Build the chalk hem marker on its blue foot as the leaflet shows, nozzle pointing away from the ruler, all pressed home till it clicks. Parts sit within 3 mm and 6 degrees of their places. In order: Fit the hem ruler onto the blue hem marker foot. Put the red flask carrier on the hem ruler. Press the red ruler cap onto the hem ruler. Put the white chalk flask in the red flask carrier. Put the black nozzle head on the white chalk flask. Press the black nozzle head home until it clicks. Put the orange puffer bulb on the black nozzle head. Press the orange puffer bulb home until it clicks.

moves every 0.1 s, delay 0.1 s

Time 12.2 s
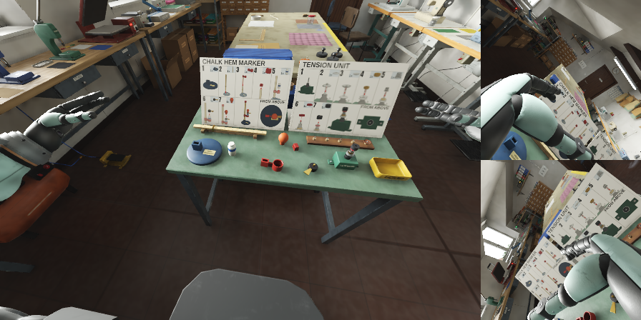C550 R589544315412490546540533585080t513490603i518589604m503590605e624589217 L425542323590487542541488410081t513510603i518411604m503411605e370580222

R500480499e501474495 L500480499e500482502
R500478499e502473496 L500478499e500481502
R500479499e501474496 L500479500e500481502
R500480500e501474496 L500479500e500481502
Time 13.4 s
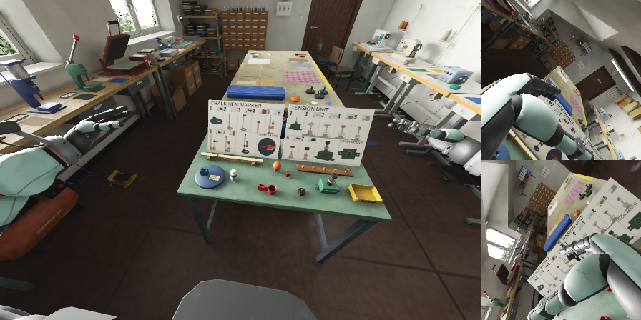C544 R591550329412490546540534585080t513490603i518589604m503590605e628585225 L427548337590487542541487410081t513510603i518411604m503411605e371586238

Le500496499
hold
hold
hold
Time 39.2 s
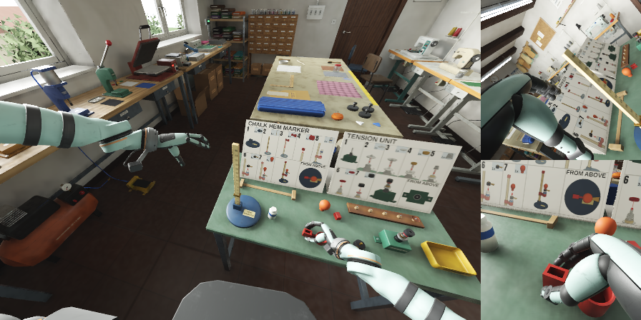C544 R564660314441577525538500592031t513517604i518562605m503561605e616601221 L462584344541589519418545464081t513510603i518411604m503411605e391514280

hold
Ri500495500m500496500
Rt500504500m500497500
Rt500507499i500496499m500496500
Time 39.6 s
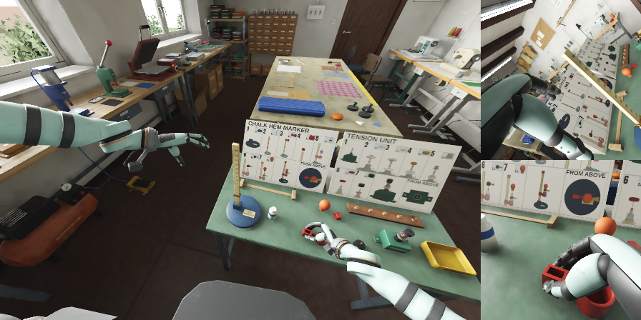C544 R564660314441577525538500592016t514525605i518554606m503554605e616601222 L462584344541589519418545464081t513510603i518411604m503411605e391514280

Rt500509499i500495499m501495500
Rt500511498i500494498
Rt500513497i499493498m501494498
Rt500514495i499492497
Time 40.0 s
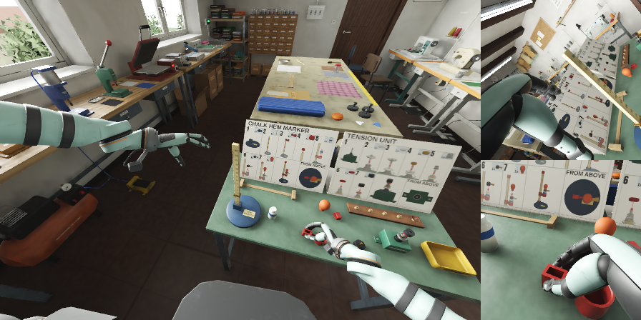C544 R564659314441577525538500592014t514526605i518553605m504553606e617601222 L462584344541589519418545464081t513510603i518411604m503411605e391514280

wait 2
R500488499
R500475499
R497464501
R493456502
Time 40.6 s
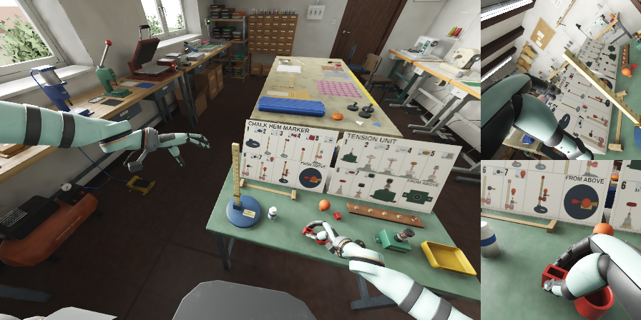C544 R564654314441577525538500592014t514526605i517552605m504552606e618599221 L462584344541589518418545464081t513510603i518411604m503411605e391514280

R487453504500499500500e512482514
R481454507500498500500e509486521
R478455509e505491524
R477456509
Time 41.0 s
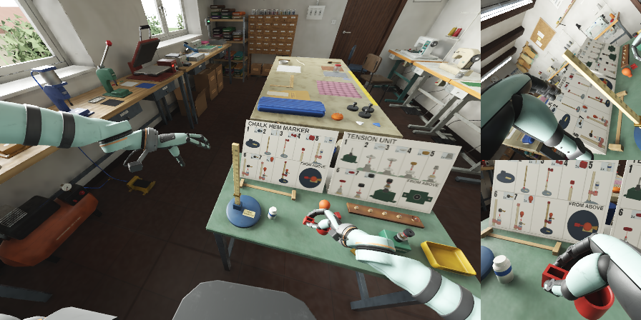C544 R558635316441577524537500593014t514526605i517552605m504552606e623592227 L462584344541589519418545464081t513510603i518411604m503411605e391514280

R475455509500498501500
R475455509
R475456509500498500500
R475456510
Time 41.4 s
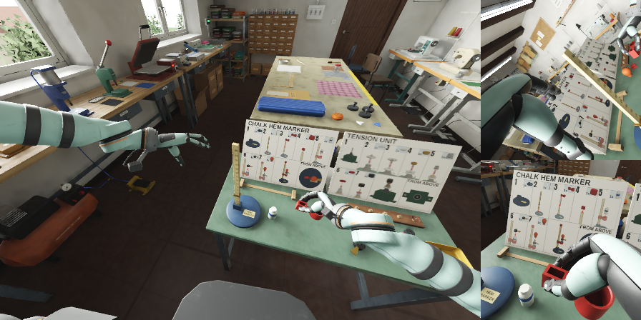C544 R548616320440576523536500593014t514526605i517553605m504552606e622590240 L462584344541589518418545464081t513510603i518411604m503411605e391514280

R475456510501499500500
R475456510501498500500e488484544
R474456510
R474457510500499500500
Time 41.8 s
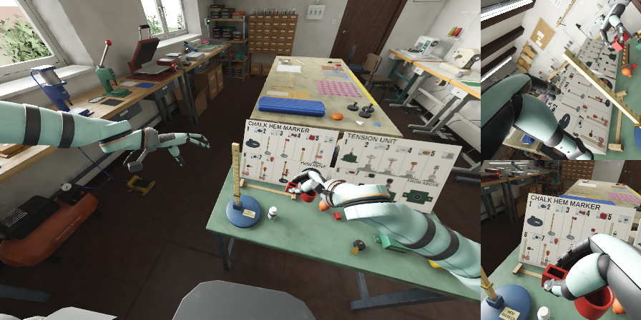C544 R537597325439576522534499594014t514526605i517553605m504552606e618586258 L462584344541589519418545464081t513510603i518411604m503411605e391513280

R474457510500499500500
R473457510500498501500
R473457509
R473458510501499500500
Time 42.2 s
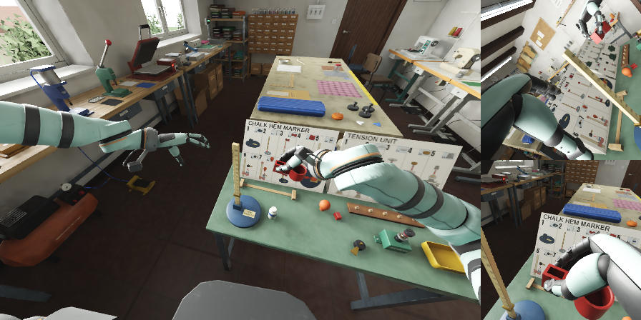C544 R525578330439576521532500595014t514526605i517553605m504552606e609575277 L462583344541589518418545464081t513510603i518411604m503411605e391513279

R471463511501499500500
R469469511
R467479511500499500500
R467490511
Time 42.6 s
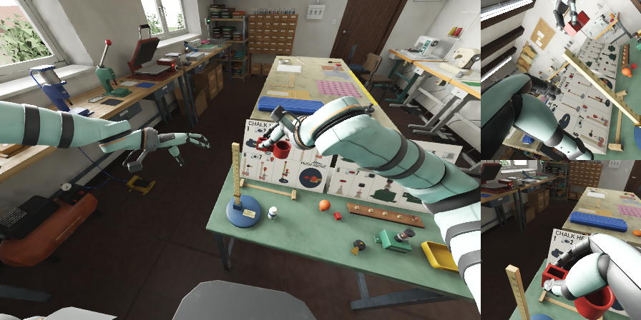C544 R512562335439576520530499595014t514526605i517553605m504552606e597562291 L462583344541589519418545464081t513510603i518411604m503411605e391513279

R469497510
R473501509501500501500
R482505506
R491507502
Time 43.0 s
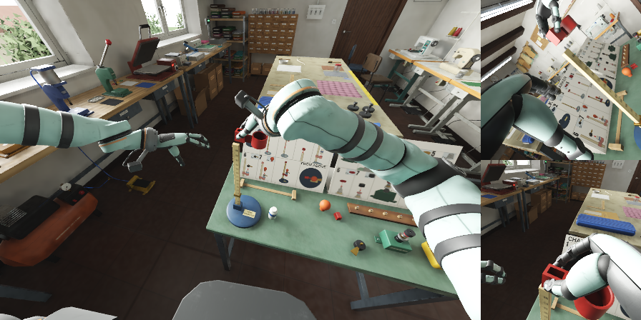C544 R497560340439577519530500595014t514526605i517553605m504552606e584558298 L462584343541589518419545464081t513510603i518411604m503411605e391513279

R497505500
hold
hold
hold
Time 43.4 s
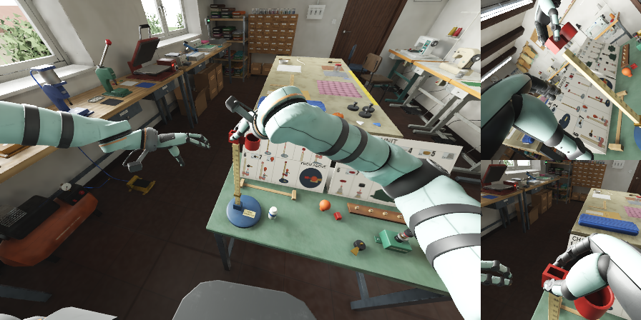C544 R495563341439576520530499595014t514526605i517553605m504552606e582560298 L462583343541589519418545464081t513510603i518411604m503411605e391513279

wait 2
R502499498
hold
R502498498
hold
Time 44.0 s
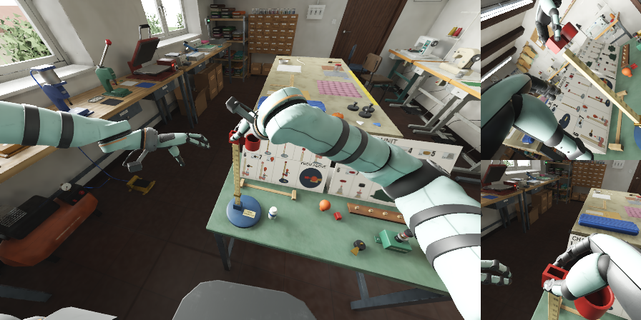C544 R495563341438576520530499595014t514526605i517553605m504552606e582560298 L462583343541589518419545464081t513510603i518411604m503411605e391513279

hold
hold
R501500499499499497500
R502502500498499495500
R502504500499499496500
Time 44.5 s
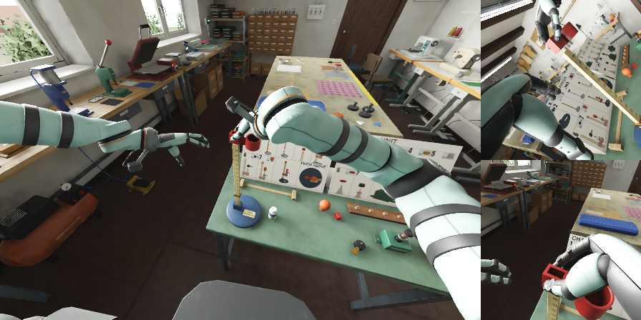C544 R495563341440578519529499596014t514526605i517553605m504552606e582560298 L462583343541589518419545464081t513510603i518411604m503411605e391513279

R501506499500499497500
R501507498
R501507499
hold
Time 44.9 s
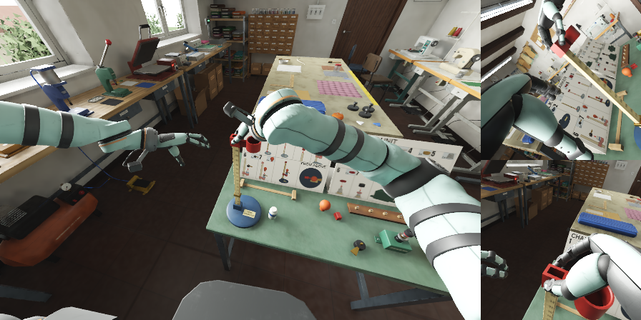C544 R495566341443581517528499596014t514526605i517553605m504552606e582560298 L462584343541589518419545464081t513510603i518411604m503411605e391513279

R501500498
hold
hold
R501509499
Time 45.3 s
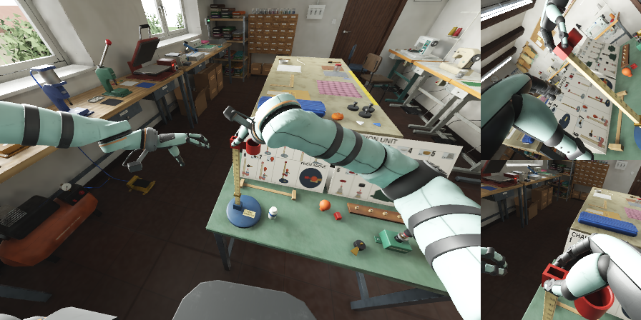C544 R495568341443581517528499596014t514526605i517553605m504552606e582561298 L462583343541589518419545464081t513510603i518411604m503411605e391513279

R501521499
R501530499
R501536498
R501539498
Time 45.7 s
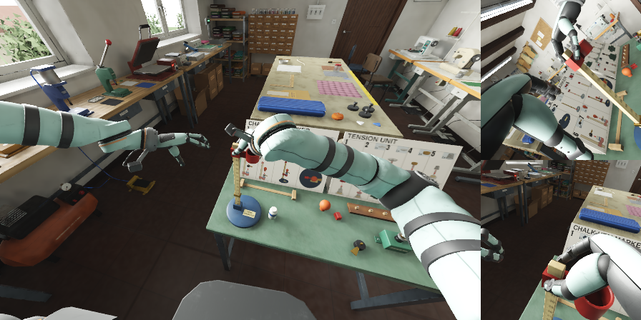C544 R495579341443580517528499596014t514526605i517553605m504552606e582567297 L462583343541589518419545464081t513510603i518411604m503411605e391513279

R501539499
R501539499
R501539498
R501539498
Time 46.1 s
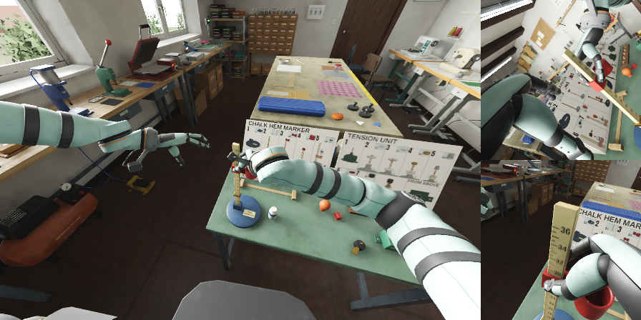C544 R495597341443581517528499596014t514526605i517553605m504552606e583579292 L462583343541589518419545464081t513510603i518411604m503411605e391513279

R501539499
R502538499
R502536499
R501530499e499511492
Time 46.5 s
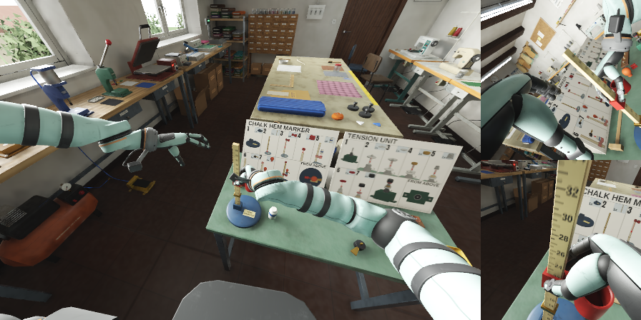C544 R495615341443581517528499596014t514526605i517553605m504552606e583589287 L462583344541589519419545464081t513510603i518411604m503411605e391513279

R501524498e499507495
R501519499
R501514499
R501511499
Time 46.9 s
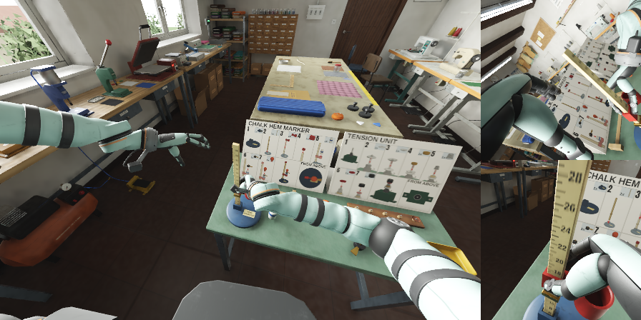C544 R495626342443580517528499596014t514526605i517553605m504552606e583594284 L462584344541589519419545464081t513510603i518411604m503411605e391514279

R501510499
R501505499
hold
Rt498503499i500500501m499500498
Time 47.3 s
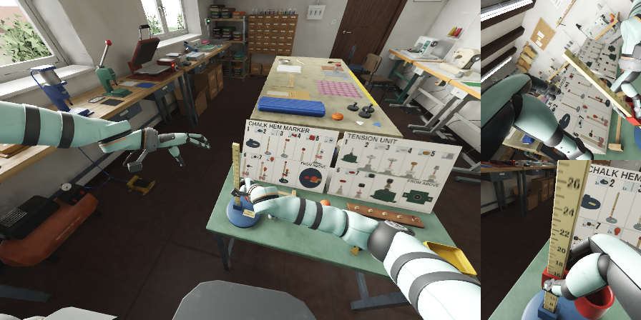C544 R495629342443580518528499596014t514526605i517553605m504552606e583596282 L462584344541589519419545464081t513510603i518411604m503411605e391514280

R501500499t497505499i501499501m498500498
Rt498504499m499500498
R501499499t500502500i500498499m500499500
R501498499t501500500i499499499m501499502
Rt501499500i499500499m501500502
R501498499t501498499i499501499m501501500
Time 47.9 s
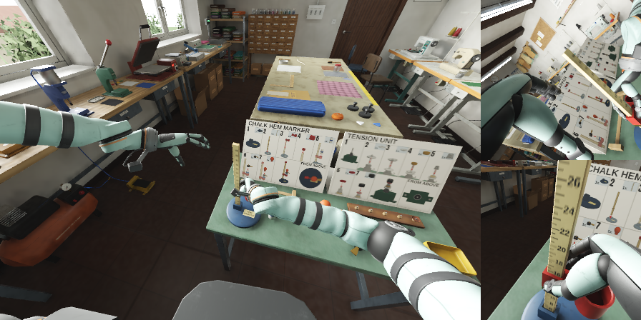C544 R495629342443580517528499596016t513525605i518554606m503554605e583596282 L462584344541589518419545464081t513510603i518411604m503411605e391514280

Rt500498500i500502500m501502500
Rt500494500i500506500m501507500
Rt499493500i500508500m500508500
Ri500506500
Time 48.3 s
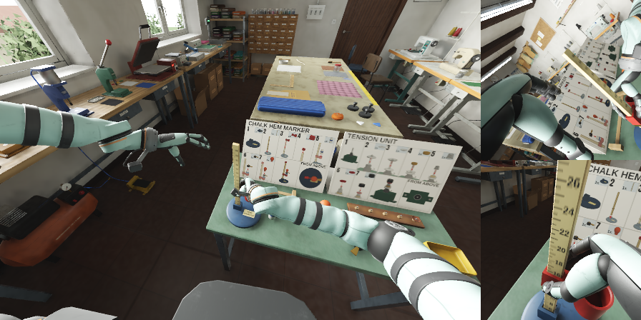C544 R495629342443581517528499596021t514522605i517556606m504556606e583596282 L462584344541589518419545464081t513510603i518411604m503411605e391514279

Rm499503499
hold
hold
Re494517489
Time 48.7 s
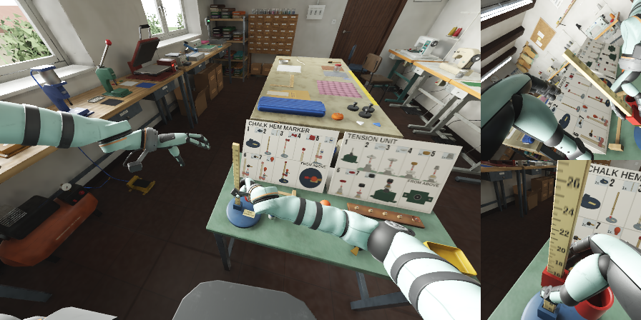C544 R495629342443581517528499596033t513516605i517562605m504562605e583596282 L462584344541589519419545464081t513510603i518411604m503411605e391514279

R500498499e485534475
Re477538469
Re472535467
Re467532467
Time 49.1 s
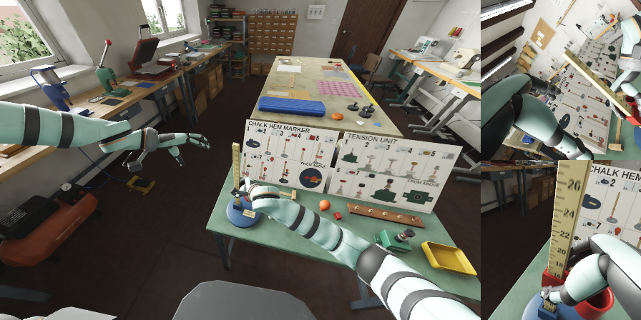C544 R495629342443581517528500596033t513516605i517562605m504562605e577607274 L462584344541589519419545464081t513510603i518411604m503411605e391514279

Re467526470
R501499499e479514482
hold
hold
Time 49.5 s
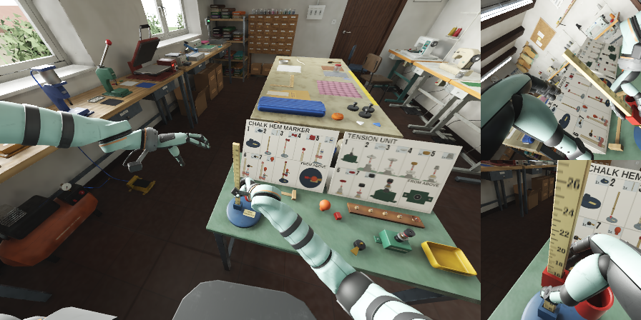C544 R495629342443581517528499596033t513516605i517562605m504562605e565618262 L462583344541589519419545464081t513510603i518411604m503411605e391514280

hold
hold
R509491496t500501500e511497503
R518484493e522494504
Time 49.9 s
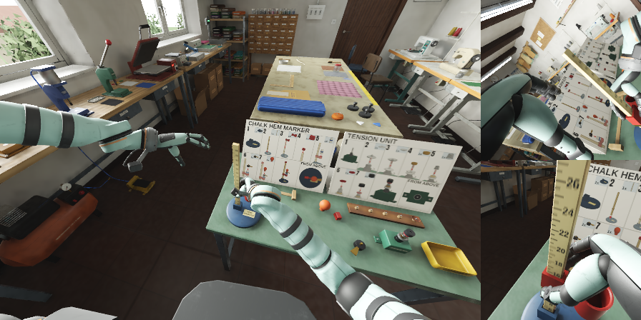C544 R496629341443580517528499596033t513516605i517562605m504562605e565618262 L462584344541589518419545464081t513510603i518411604m503411605e391513279

R524480491e523495502
R527478491e518499497
R530479491500502500500e511503491
R534481490500504500500
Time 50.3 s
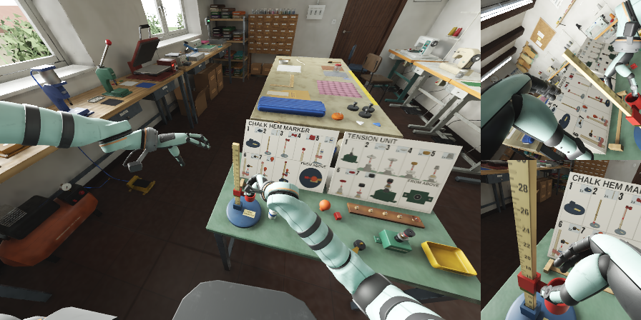C544 R506620338443580518529499596032t513517605i517562605m504562605e574616261 L462583344541589518418545464081t513510603i518411604m503411605e391513280

R539488490499509500500
R544496490499515500500
R546501490500518500500
R546504490500518499500
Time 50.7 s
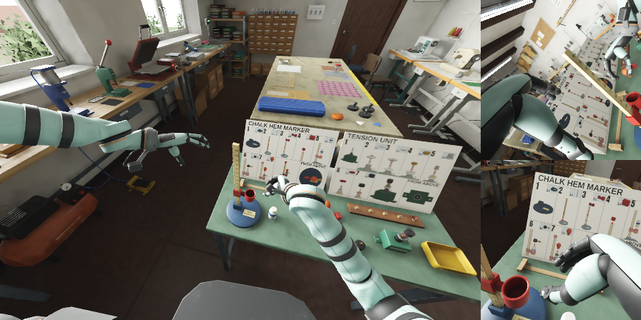C544 R524616335447580527544500590032t513517605i517562605m504562605e579619254 L462584344541589518419545464081t513510603i518411604m503411605e391514280

R546506491499519499500e508505477
R546508491499519500500e508504478
R546510491500519500500e505505477
R545511491500519499500e503504477
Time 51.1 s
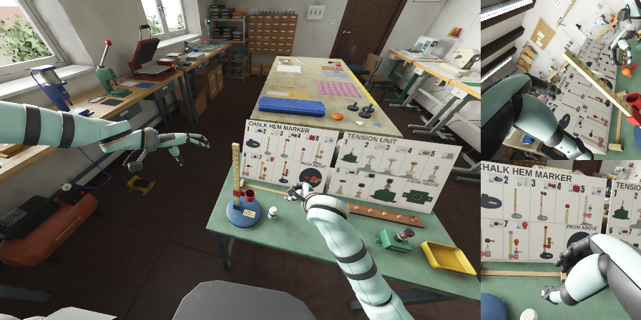C544 R545620331456581539567500574032t513517605i517562605m504562605e583621243 L462584344541589518419545464081t513510603i518411604m503411605e391513280

R545512491499519499500e503502479
R546514491499520499500e503502480
R545516491500520499500e502502481
R545518492500519500500e501502483
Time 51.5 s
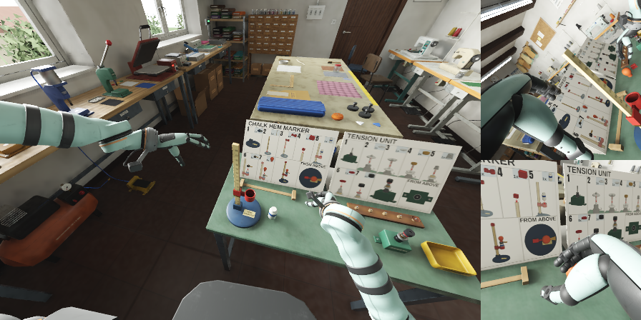C544 R565626328469581550585500552032t513517605i517562605m504562605e585623233 L462584344541589519419545464081t513510603i518411604m503411605e391514280

R546520492500519500500e501501485
R545522491499519499500e501500487
R543524491499519499500e500500490
R542525492500518499500e499500492
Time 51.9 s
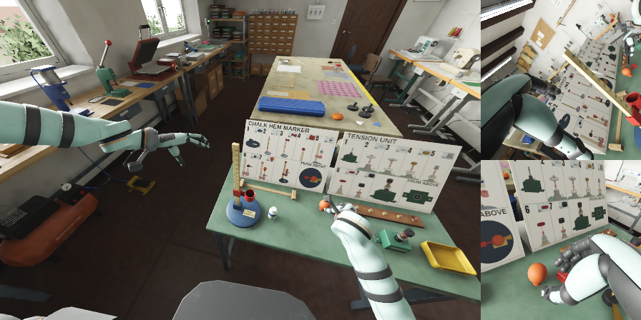C544 R585635325484582556596501526032t513517605i517562605m504562605e586623226 L462584344541589519418545464081t513510603i518411604m503411605e391514280

R536523493500515499500e499501495
R529519494500513500500e499501499
R522514495500510500500e499501500
R514509497500506500500e499500501
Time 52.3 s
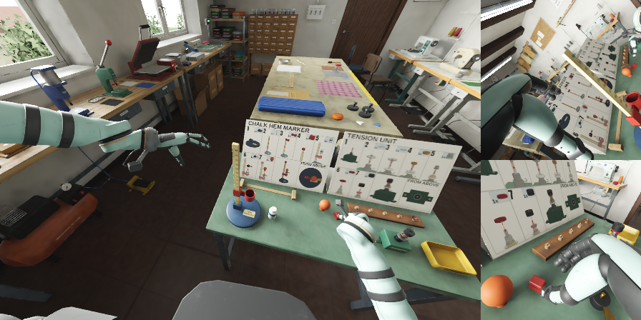C544 R600645323497582557600500505032t513517605i517562605m504562605e586623223 L462583344541589518418545464081t513510603i518411604m503411605e391513280

R507504498500503499500e499500501
Re499500501
hold
R500499499
hold
